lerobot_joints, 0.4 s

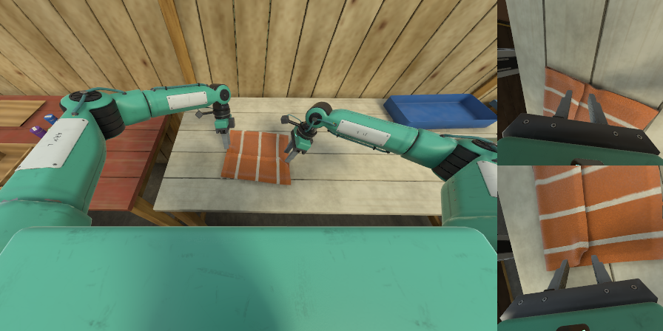R joints 65 47 -81 104 -92 73 -31, 533 -166 865, -12 32 -94, 99 -8 -15, 44. L joints 80 22 -100 72 108 -86 -45, 597 95 861, -42 -8 -91, 91 -6 -41, 32. Torso joints 662. Base. Head 0 58. Camera 125 -1 1438, 53 0 -85, 0 -100 0
{"right_j1.pos": 65.3, "right_j2.pos": 46.8, "right_j3.pos": -81.4, "right_j4.pos": 103.5, "right_j5.pos": -92.2, "right_j6.pos": 73.1, "right_j7.pos": -31.1, "right_grip.pos": 40, "left_j1.pos": 80.4, "left_j2.pos": 21.7, "left_j3.pos": -100.3, "left_j4.pos": 71.9, "left_j5.pos": 107.7, "left_j6.pos": -86.3, "left_j7.pos": -44.6, "left_grip.pos": 29, "t1.pos": 661.8, "forward.pos": 0.0, "left.pos": 0.0, "turn_left.pos": 0.0, "pan.pos": 0.0, "tilt.pos": 57.9}

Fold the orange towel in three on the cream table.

{"right_j1.pos": 67.5, "right_j2.pos": 45.3, "right_j3.pos": -82.1, "right_j4.pos": 102.7, "right_j5.pos": -94.5, "right_j6.pos": 75.9, "right_j7.pos": -28.8, "right_grip.pos": 40, "left_j1.pos": 81.7, "left_j2.pos": 21.5, "left_j3.pos": -100.4, "left_j4.pos": 73.0, "left_j5.pos": 104.2, "left_j6.pos": -84.1, "left_j7.pos": -44.1, "left_grip.pos": 29, "t1.pos": 661.8, "forward.pos": 0.0, "left.pos": 0.0, "turn_left.pos": 0.0, "pan.pos": 0.0, "tilt.pos": 57.8}
